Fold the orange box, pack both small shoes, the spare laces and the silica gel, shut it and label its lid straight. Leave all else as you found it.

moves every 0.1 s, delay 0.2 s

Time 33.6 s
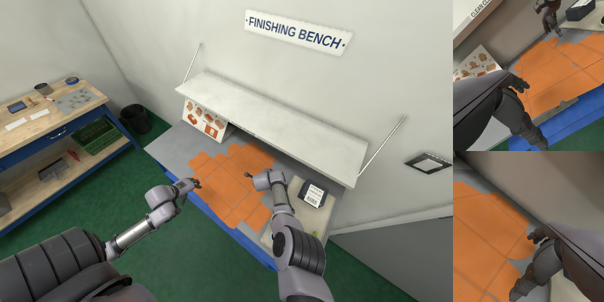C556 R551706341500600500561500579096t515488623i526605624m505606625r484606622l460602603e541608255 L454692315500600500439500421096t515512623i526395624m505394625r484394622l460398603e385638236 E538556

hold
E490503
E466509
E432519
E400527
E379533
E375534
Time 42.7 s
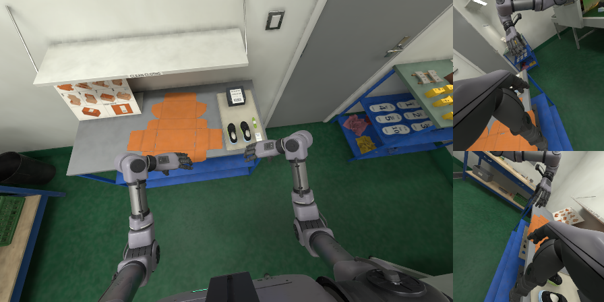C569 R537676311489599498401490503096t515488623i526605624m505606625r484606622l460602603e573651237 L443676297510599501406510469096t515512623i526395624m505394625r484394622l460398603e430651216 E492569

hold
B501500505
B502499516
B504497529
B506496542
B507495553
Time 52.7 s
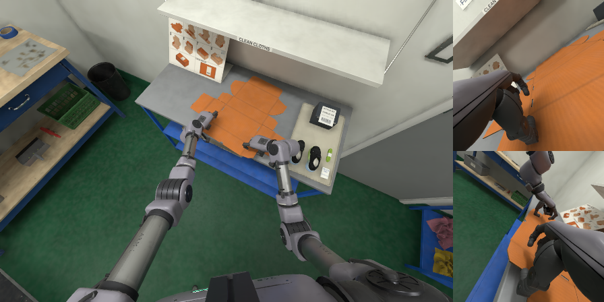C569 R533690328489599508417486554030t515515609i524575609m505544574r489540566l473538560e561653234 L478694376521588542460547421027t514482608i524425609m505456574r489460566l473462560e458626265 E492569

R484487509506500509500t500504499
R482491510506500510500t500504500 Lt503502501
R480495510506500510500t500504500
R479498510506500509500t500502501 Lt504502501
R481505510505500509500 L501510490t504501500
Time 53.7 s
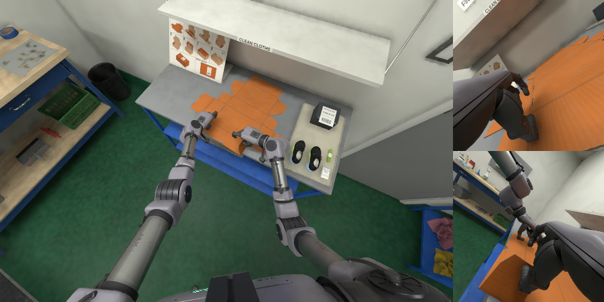C569 R515682340460588526427453549025t515519608i524575609m505544574r489540566l473538560e557652237 L478694376521588543459548422024t515479607i524425609m505456574r489460566l473462560e458626265 E492569

R493516504504500505500
R495513502503500504500t501499500
R498508500502500503500
R501502498500500501500t501501499 L504508491t503501501
R507492495497501496500 L504503491
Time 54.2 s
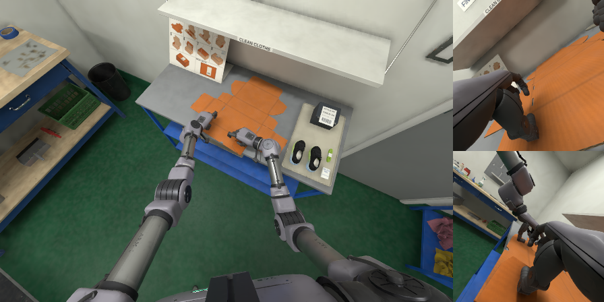C569 R508690344452582532432442545027t515518608i524575609m505544574r489540566l473538560e556651241 L478694376521588543459548422023t516479607i524425609m505456574r489460566l473462560e458626265 E492569

R512483490495501492500 L504496491
R518487484495505488500 L504490494
R523494481495510486500t500501500 L502486498
R525498480496512485500t499499501 L499490500t498503501
R525498480496512485500t499498501 Lt497503501
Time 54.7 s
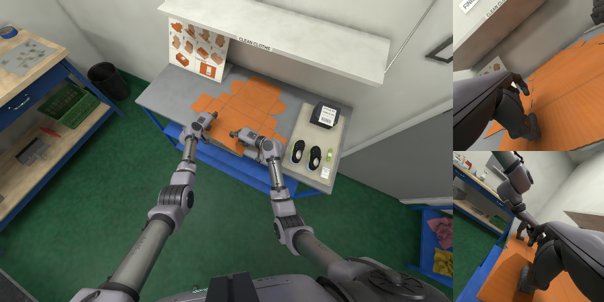C569 R514685341461588529428452550026t516519607i524575609m505544574r489540566l473538560e555652237 L479692374523587543460549423024t519479607i524425609m505456574r489460566l473462560e459630261 E492569

R521501484497510488500
R515504489498507491500
R508503494 Lt499501500
hold
hold
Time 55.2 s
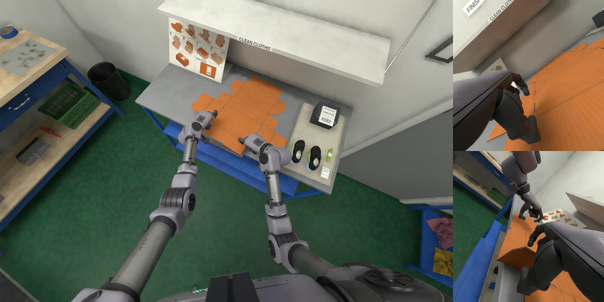C569 R527686332488595528430472566027t515517608i524575609m505544574r489540566l473538560e549654224 L479690373523587544460550423027t516482608i524425609m505456574r489460566l473462560e460632259 E492569

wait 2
R500501500
R500502500
hold
R500502500
Rm500499501
hold
R500502500499500500500m500500502
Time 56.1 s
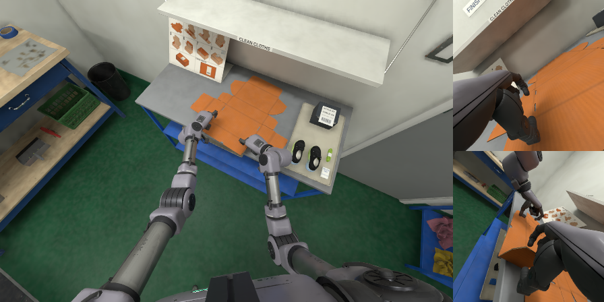C569 R527686331489595528430473566027t515517608i524575609m505544573r489540566l473538560e549654223 L479690374523587544460550423028t515483608i524425609m505456574r489460566l473462560e460632259 E492569

Rm500500502
Rt500505500i500497500m500501501
R499502501t500507500i499495500
Rt500506500
R499501502i499495500
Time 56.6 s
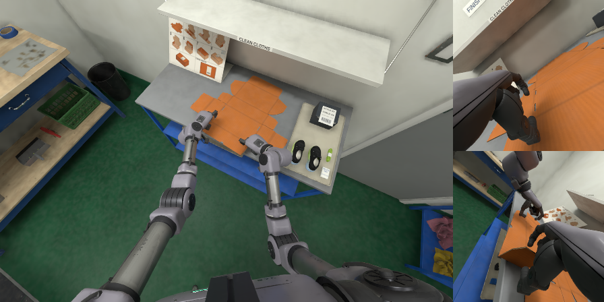C569 R527686331489596528430473567024t515519608i523574609m505543573r489540566l473538560e549654224 L479690374523587544460550423028t515483608i524425609m505456574r489460566l473462560e460632259 E492569

R499502502i499495500
R499502502t500501500i499495500
R499502501t500501500i500495500
R499502501t500502500i500495500
R499502502500501500500t500503500i500495500
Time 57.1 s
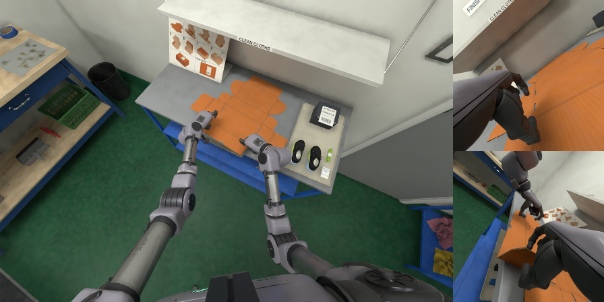C569 R527686332489596528431473567016t515524608i523566609m505544572r489540566l473538560e549653224 L479690374523587544460550423028t515483608i524425609m505456574r489460566l473462560e460632259 E492569

R499502502t500504500i500495500
R499502501t500504500i500495500
R499502501t500504500i500495500
Rt500503500i500495500
Rt500504500i500495500
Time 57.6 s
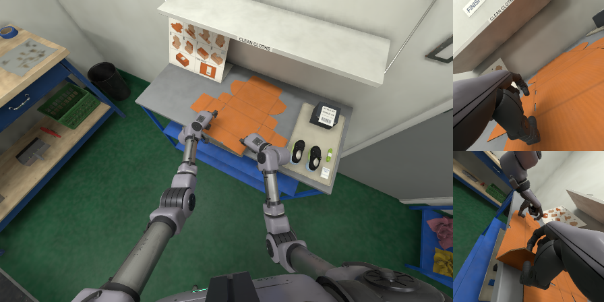C569 R526686333490595528431473567007t516529609i522558610m505544572r489540566l473538560e548653225 L479690374523587544460550423028t515483608i524425609m505456574r489460566l473462560e460632259 E492569

Rt500504500i500495500
Rt500504500i500495500
Rt500505500
Rt500505500i500500499
Rt500505499i500501499 L498500496499502501500
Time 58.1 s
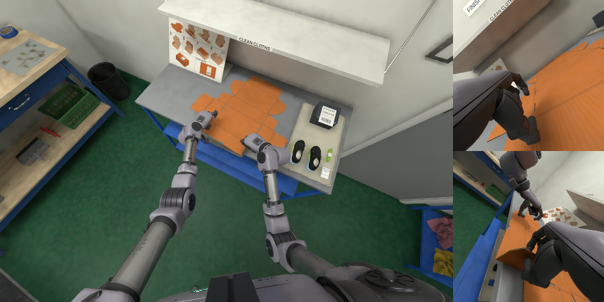C569 R526686333490595528431473567000t516535609i521551610m505544572r489540566l473538560e548653225 L479690374523587544460550423028t515483608i524425609m505456574r489460566l473462560e460632259 E492569

Rt501503498i500495497l500500499 L493501490499507502500
R500503497500498500500t502510494i499488493m500500499r500500498l500500498 L487501484498511504500
R499503492500494500500t503517489i499482487m500500497r500500497l500500497 L484501480497514505500
R500502486499490500500t503519488i499482486m500500497 L482501476496516505500
R500501481499488500500m500500497r500500497l500500497 L481502474495518506500
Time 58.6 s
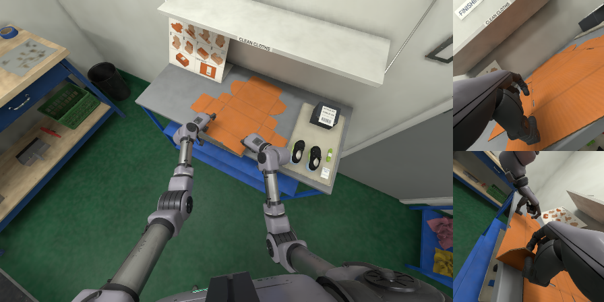C569 R526686332489595528430473566000t516538608i521550609m505544571r489540565l473538559e548653225 L475690368524589540449546427028t515483608i524425609m505456574r489460566l473462560e458634257 E492569

R500501480500486500500m500500497r500500497 L480502474495518506500
R500501480500486500500m500500497l500500498 L480501474496518506500
R500501480500486500500m500500497r500500497l500500498 L481501474496518506500
R500501480500485500500 L480501474495519506500
R502501484499485500500m500500497r500501497l500501498 L480501474495519507500
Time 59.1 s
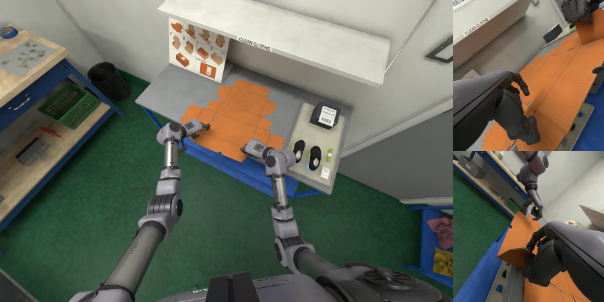C569 R526686322483595525416473548000t515538608i521550609m505544567r489540561l473538555e555654222 L464691354524594525423534446028t515483608i524425609m505456574r489460566l473462560e449637254 E492569

R506501489499485500500 L480501474496518507500
R513501499500486500500 L481501474496518506500
R523501512500486500500i499482486m500501499r500501498l500501498 L482502474495518506500
R528500522499486500500 L482501477495517506500
R531500527499487500500 L485501480496515505500
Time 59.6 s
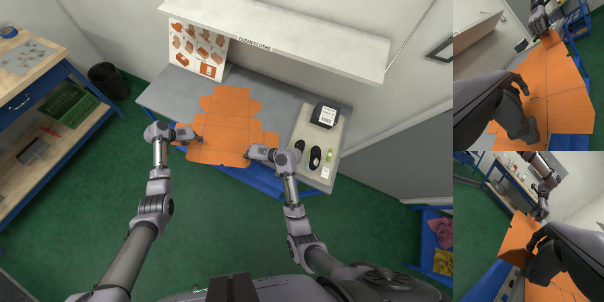C569 R529686317477596519407473523000t515538608i521550609m505544563r488541557l473539553e566654224 L454691339518598510406520473028t515483608i524425609m505456574r489460566l473462560e441636254 E492569

R526501524500489500500 L488501483497512504500
R521501520500490500500 L490501486497510504500
R515501514500493500500 L493501490498507503500
R507500507
L500500499499500500500
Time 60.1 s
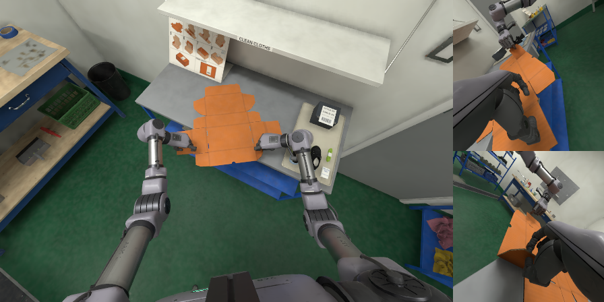C569 R543686329473595513404473502000t515538608i521550609m505545563r488542556l472539551e581647244 L446692329511599501401511496028t515483608i524425609m505456574r489460566l473462560e439636255 E492569

hold
hold
L500500500
R500501500
R502501501500503500500
R504501501500505500500
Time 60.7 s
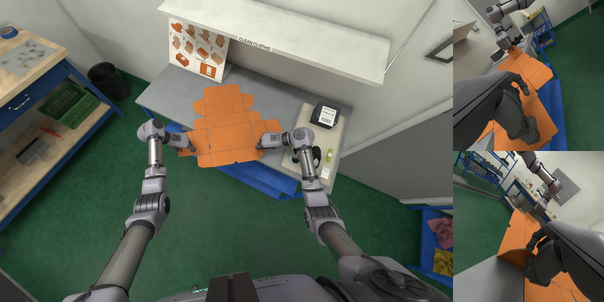C569 R544686330473596513404473501000t515538608i521550609m505545563r488542556l472539551e582646246 L446692328510599500401510497028t515483608i524425609m505456574r489460566l473462560e438635255 E492569

R503501501
hold
hold
R501500501500502499500
R501501501500504499500
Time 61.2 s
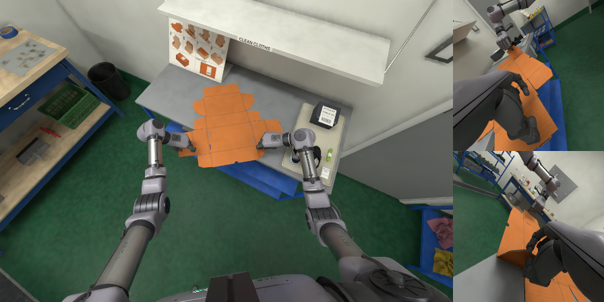C569 R545686330474595514404473505000t515538608i521550609m505545563r488542556l472539551e583646245 L446692328510599500401510496028t515483608i524425609m505456574r489460566l473462560e438635255 E492569

R500501501500505500500
R500501501500505500500
R500501502500504500500
R500501502500504500500
Rt505520487r500501500l500501500 L500500500
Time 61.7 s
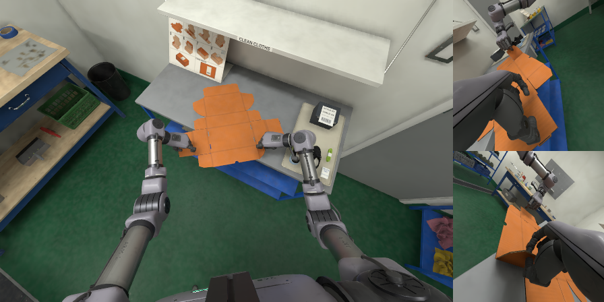C569 R545686331475596516404473512000t514538608i521550609m505545563r488542556l472539551e583647243 L446692328510599500401510496028t515483608i524425609m505456574r489460566l473462560e438635255 E492569

hold
hold
hold
L505501492502496493500
L511501484505492485500
L514504476506489481500
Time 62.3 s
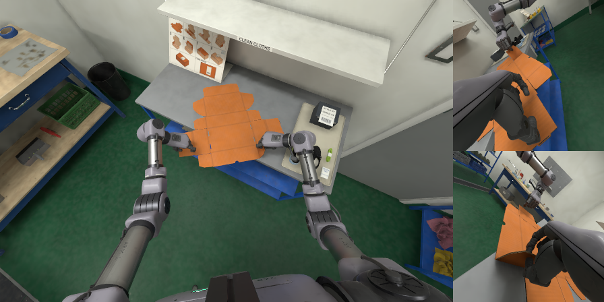C569 R545686331476596516405473515000t514538608i521550609m505545563r488543556l472540551e583647243 L446692328512599501401512496028t515483608i524425609m505456574r489460566l473462560e438635255 E492569

L514506477507489480500
L509513484505493486500
L503519494502497493500
R500501500500499500500 L500514504
R501501500500498500500 L499505509
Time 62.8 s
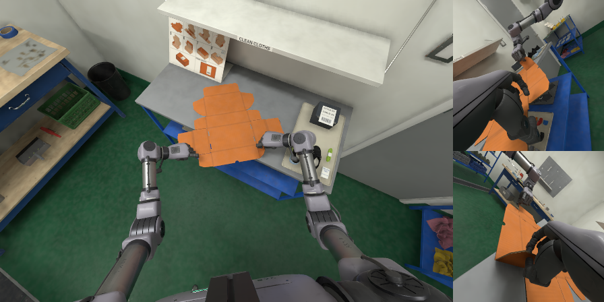C569 R545686331476596516405473515000t514538608i521550609m505545563r488543556l472540551e583647243 L453696319538592514410540483028t515483608i524425609m505456574r489460566l473462560e433646236 E492569

R501501500500498500500 L498500510
R501501500501498500500 L498500510
R501501500500497500500 L498500510
R501501500500497499500 L498500510
R501501500500498499500 L498500509
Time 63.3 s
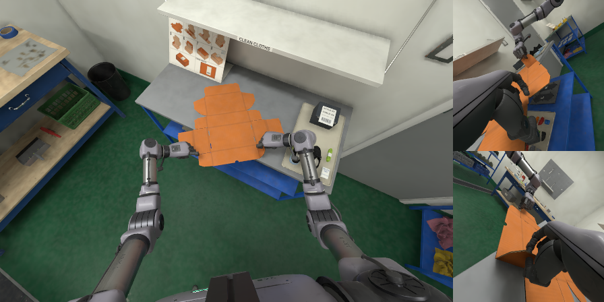C569 R545686331475595516404473511000t514538608i521550609m505545563r488543556l472540551e584647244 L453698324539591514410541483028t515483608i524425609m505456574r489460566l473462560e432643241 E492569

R501501500500498500500 L499500508
L499500505
L500499502
L500494496
L501489493
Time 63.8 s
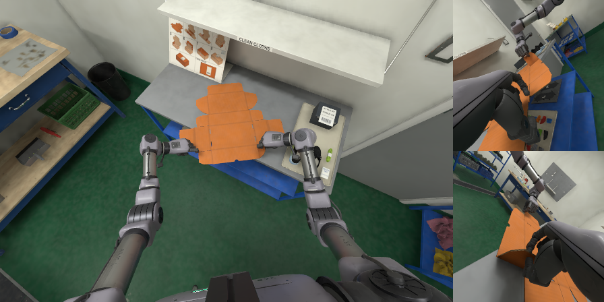C569 R546686331474595515404473508000t515538608i521550609m505545563r488543556l472540551e584646245 L452698328539591514410541483028t515483608i524425609m505456574r489460566l473462560e432640247 E492569

L501485494
Rt506520487 L501481498
L500487500
hold
hold
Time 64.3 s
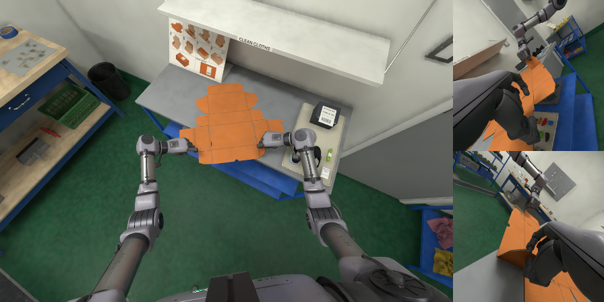C569 R546686332474595515404473508000t515538608i521550609m505545563r488543556l472540551e584646245 L452691326538591515410541483028t515483608i524425609m505456574r489460566l473462560e432643242 E492569

hold
Rt503511494i499490494 L499500500499500502500
Rt499500500i500499500 L498501501499501504500
R500500499t500499500i500501500 L497501503499502504500
Rt500499500 L496500503498502505500
R499500500t500499500i500501500 L495500503498503506500
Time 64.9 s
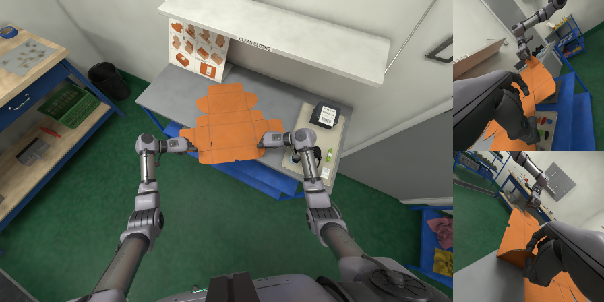C569 R546686332474595515404473508000t515538608i521550610m505545563r488543556l472540551e584646245 L452691326536592513409538483028t515483608i524425609m505456574r489460566l473462560e432642243 E492569

R499500500t500499500i500501500 L495501503497503506500
Rt501495500i501506500m500500501 L495501504497503506500
R499499502t501491500i501511500m500499505r500498505l500499504 L495501504498503507500
R498498509t501489500i501513500m500500506r500497506 L495501504498503507500
R497498518t500489501i501512500m500500506r500498508l500499504 L495501503498503506500
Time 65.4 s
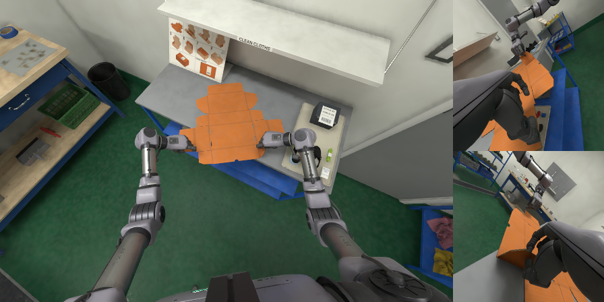C569 R546686331475596515404473508000t514535609i521553610m505545563r488543556l472540551e583646245 L449691328527596508405528487028t515483608i524425609m505456574r489460566l473462560e434639248 E492569

R495498528500499499500t500490500i501511500m500500506l500499504 L495500504498503506500
R493500530498498498500t500490500i501510500m500499505r500500504l500499504 L496500503498502506500
R491506514495494494500t501494499l500499503 L497500503499502505500
R488513494493490490500t500498500m500500502l500499502 L497501501498502504500
R488516483493489490500t500501500 L496501500498501503500
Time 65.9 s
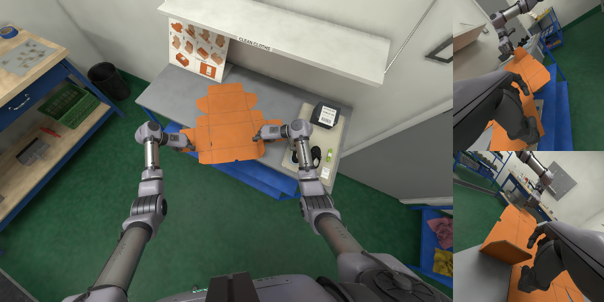C569 R544686342476596513404474507024t515519609i523572610m505544572r489540565l473538558e577643257 L445692329516599503402516491028t515483608i524425609m505456574r489460566l473462560e436636254 E492569

R491513484494492492500 L497500501499501502500
R496506490496495495500
hold
R500500500
hold
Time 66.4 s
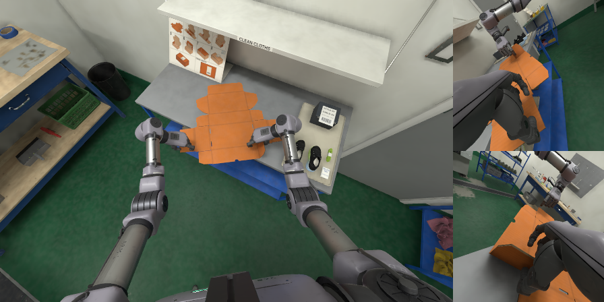C569 R539692336489599500401489493028t515517609i524575610m505544574r489540566l473537559e566642262 L444692330511599500401511493028t515483608i524425609m505456574r489460566l473462560e437634256 E492569

B501500500
B506496501
B516489504
B528482506
B538476508
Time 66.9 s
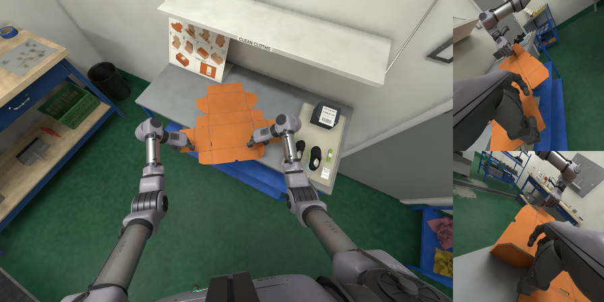C569 R539692336489599499401489493028t515517609i524575610m505544574r489540566l473537559e566642261 L444692330511599500401511493028t515483608i524425609m505456574r489460566l473462560e437634256 E492569

B546471510
L501500502500500501500 B550468511
B552467512
B549469511
L499500499 B544473510
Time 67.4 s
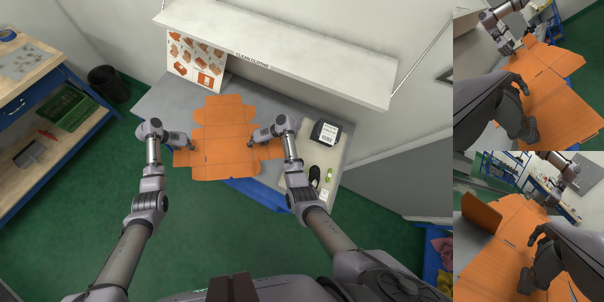C569 R539692336489599499401489493028t515517609i524575610m505544574r489540566l473537559e565642259 L444692330510599501401510493028t515483608i524425609m505456574r489460566l473462560e436634253 E492569

B536478508
B527483506
B515490503
hold
hold
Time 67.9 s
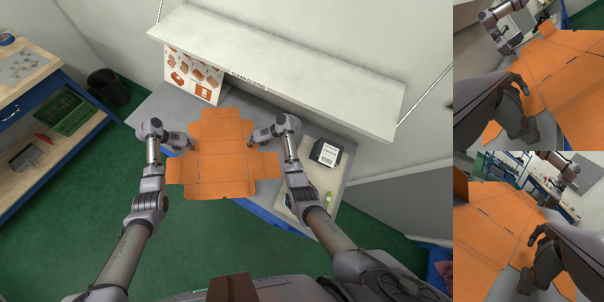C569 R539692337489599499401489493028t515517609i524575610m505544574r489540566l473537559e565642261 L444692330510599501401510493028t515483608i524425609m505456574r489460566l473462560e437634255 E492569

hold
hold
hold
hold
hold
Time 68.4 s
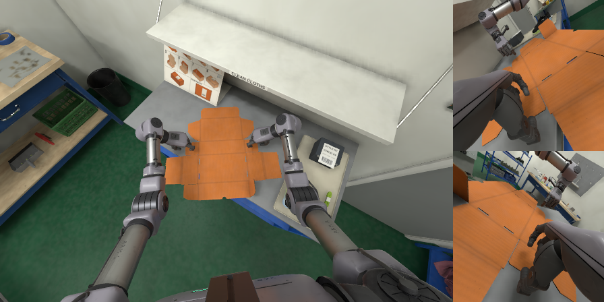C569 R539692336489599499401489493028t515517609i524575610m505544574r489540566l473537559e566642262 L444692330510599501401510493028t515483608i524425609m505456574r489460566l473462560e437634256 E492569

R501511501 L502511502
R501520503500501499500 L504520504500501500500
R500517502 L504517503
R498510501 L503510501
R495504499 L505504500
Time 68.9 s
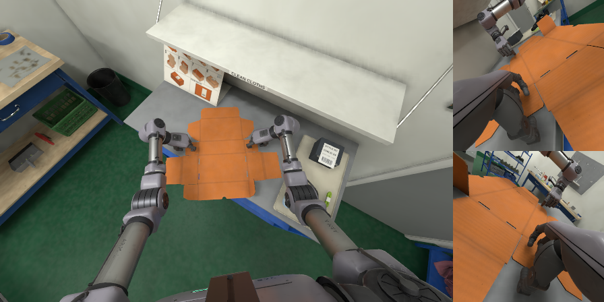C569 R539697337490599499401490494028t515517609i524575610m505544574r489540566l473537559e565641263 L445697331510599500401510494028t515483608i524425609m505456574r489460566l473462560e438632259 E492569

R492502499 L507502500
R492502498 L508502499
R492501498 L507501499
R495497498 L505497499
R496493498 L504492499500500499500
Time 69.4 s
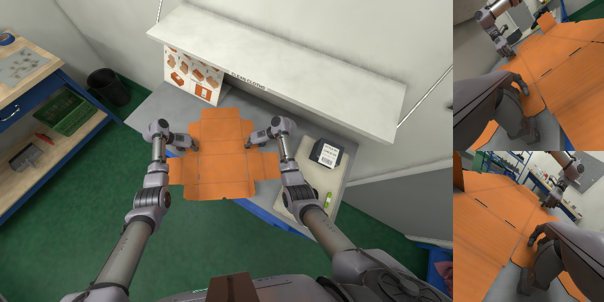C569 R537699337491600499401491494028t515517608i524575610m505544574r489540566l473537559e563641263 L448699332510600500401510494028t515483608i524425609m505456574r489460566l473462560e440632259 E492569

R496489499 L504489499t500498500
R495487500t501504499 L505487500t500497499
R493486500500500502500 L507486500500500498500
R492485499500500503500t500505498 L509485500500500497500t500495498
R489484499499499505500t500506498 L511485500500500495500
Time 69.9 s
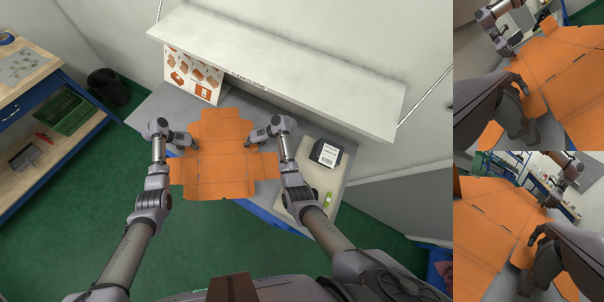C569 R535694337490600500401490494030t516514610i524575610m505544574r489540566l473537559e562642262 L449694331510599501401510494031t515486610i524425609m505456574r489460566l473462560e440633258 E492569

R487484499499499507500t500507498 L514484500500500493500t500494498
R484485498499500509500t500507498 L517485500500501491500t500493498
R482487497499500510500t499507498 L519488500500501490500
R478490497499500512500t499507499 L522490500500500489500t499494499
R476493497499499513500t498506499 L524493499500500488500
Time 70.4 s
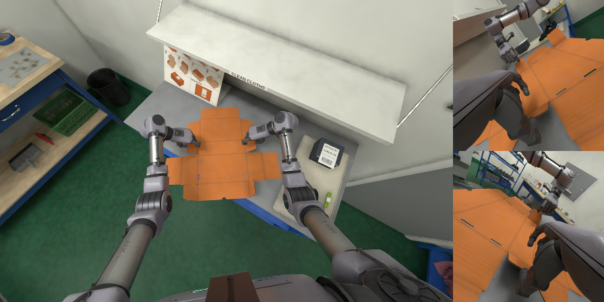C569 R530684337480598499402480494029t517516608i524575610m505544574r489540566l473537559e564642262 L454684332520598501402520494028t517484608i524425609m505456574r489460566l473462560e440635256 E492569

R476497496499499512500t498503501 L524496499500501488500t498497501
R476499496499500511500 L523499499501501489500
R477501497499500511500t499498501 L524502500501500488500t499501501
R480504499499500510500t499498501 L521504501500500489500t499502501
R487503500500500507500t499497501 L512503501500500493500
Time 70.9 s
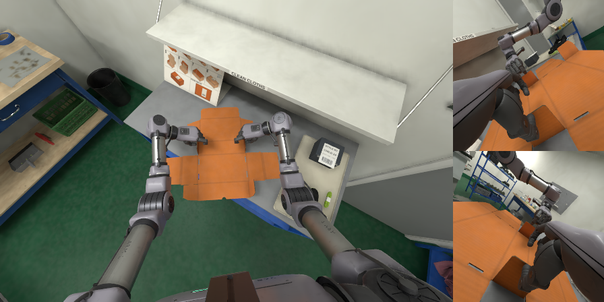C569 R518680335461592497408461494023t515522608i524575610m505544574r489540566l473537559e562642262 L467680333539592503408539495024t515479608i524425609m505456574r489460566l473462560e442635256 E492569

R495501500 L504501500t500502500
Rt500498500 Lt500502500
Rt501498500
Rt501499500 Lt501501500
Rt501500500 Lt501500500
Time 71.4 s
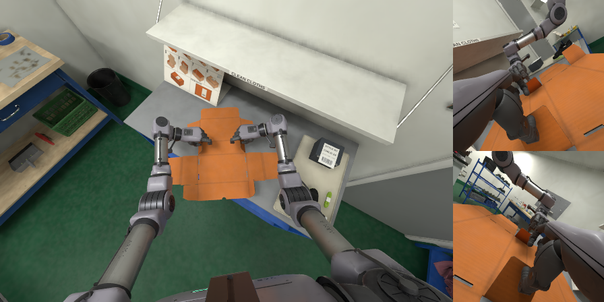C569 R513681335454589497412454494026t514518608i524575610m505544574r489540566l473537559e560642262 L472681333546589502412546495026t515482608i524425609m505456574r489460566l473462560e443634257 E492569

hold
R500500499t501501499 Lt501499500
Rt501502499
Lt501498500
Rt501502500
Rt501502500
R495503500500500501500 L505504500500500499500t500498499
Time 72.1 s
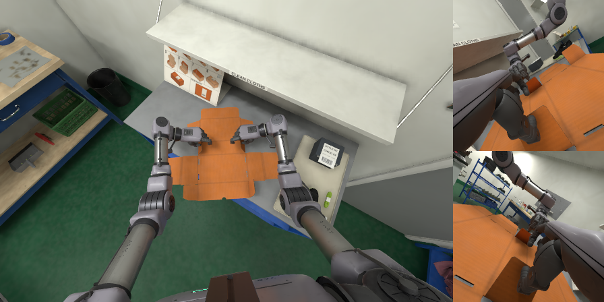C569 R513681335454589497412454494026t516519607i524575610m505544574r489540566l473537559e561642262 L472681333546589502412546495026t516482608i524425609m505456574r489460566l473462560e443634257 E492569

R487509499500500503500 L513509500501500497500
R482514498499500506500t500502500 L518514501501500494500
R484516499499500508500 L516516501500500492500
R487515500500500507500 L512515502500500492500
R491513500500501506500 L508513501501500494500
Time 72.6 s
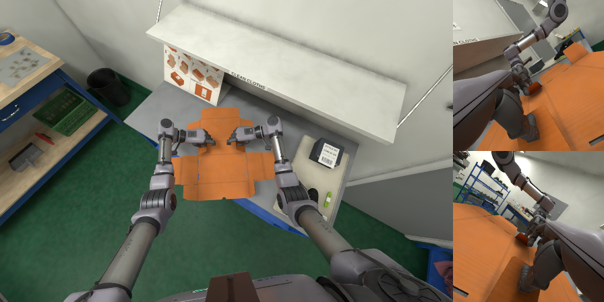C569 R506686335447584496416446495024t516521607i524575610m505544574r489540566l473537559e558642263 L478686333554584503416554495024t516480607i524425609m505456574r489460566l473462560e444632260 E492569

R495510499500501504500 L505510500501499496500
R498506499500500502500 L503506499
R502498500500500498500 L498498499500500502500
R508487501500500494500 L491488500499501506500t501499500
R516482500501500491500 L485481499499500509500
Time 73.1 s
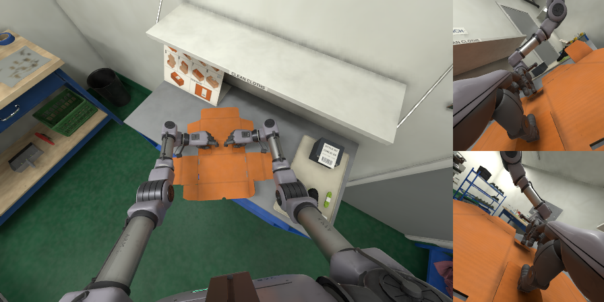C569 R503690334442581496419442495023t516521607i524575610m505544574r489540566l473537559e557640265 L481690333558581504419559495024t516479607i524425609m505456574r489460566l473462560e443627264 E492569

R524483501501500490500 L476482498499500511500
R529487497500500489500t499498501 L472487493499500511500t500501501
R527495484500500489500t499496501 L476495482500500510500t499503501
R524502469501500488500 L480502467499500511500t499504501
R523507458500499485500 L481506456499500512500
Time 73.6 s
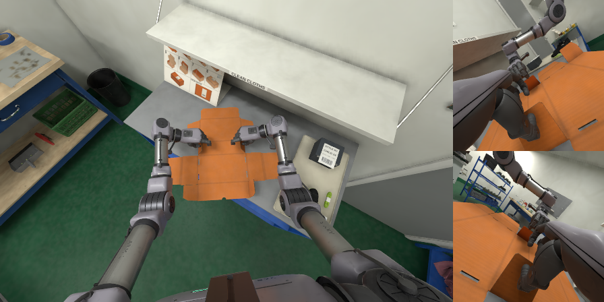C569 R516682334457590498410457495024t516521608i524575610m505544574r489540566l473537559e561643260 L469683331543590503410543495024t517479607i524425609m505456574r489460566l473462560e443635256 E492569

R518508460500499482500 L480505453499500512500
R507510472501500481500 L481505452499500510500
R497511483501500482500 L482506451499501509500
R493509490501500485500 L483508449499501508500
R494506495500500489500 L485508449499500506500
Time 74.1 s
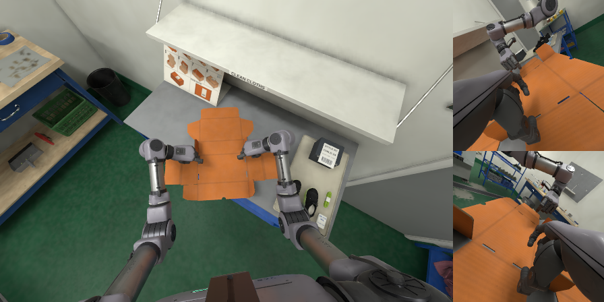C569 R525687316487599500401487494027t515518608i524575610m505544574r489540566l473537559e560651243 L458685307523597502403523494027t516483608i524425609m505456574r489460566l473462560e442648233 E492569

R497503498500499494500 L485509450500500502500
L485510455500501496500
R499500500 L487510467500501489500
L490509480500500485500
L493506490500499486500
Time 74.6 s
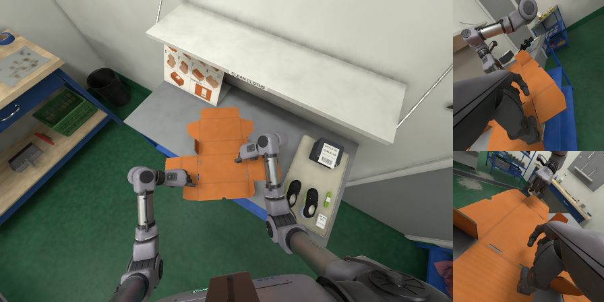C569 R524689314500600500400500494027t515518608i524575610m505544574r489540566l473537559e548651240 L450690280520598501402520494027t516483608i524425609m505456574r489460566l473462560e434653206 E492569

L496504494501500490500
hold
L500501499
hold
hold
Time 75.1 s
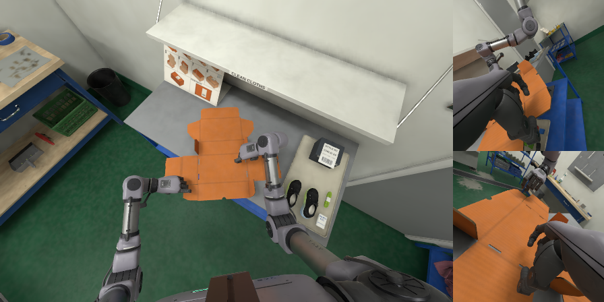C569 R524689314500600500400500494027t515518608i524575610m505544574r489540566l473537559e548651240 L448693276537593503407537495027t516483608i524425609m505456574r489460566l473462560e420649198 E492569

Ri500500501
Rt500497505i500505507m500500507r500499502
Rt500489513i501515514m500506526r501497517l501498509
Rt500478515i502524513m500531545r499517545l500504532
Rt500475509i502520507m500555541r497550553l494532547
Ri501514501m500551524r495565536l488559536
Rm500534506r496544512l488558512
